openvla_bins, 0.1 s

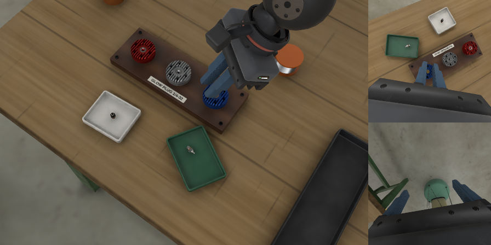R -474 323 259, -3 41 91, -65 69 -33, 110. L 44 -62 626, -47 46 75, -26 -89 38, 15. Camera 619, 3 -41 -91

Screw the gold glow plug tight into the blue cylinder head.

128 128 128 128 128 128 255 130 129 129 135 122 95 34
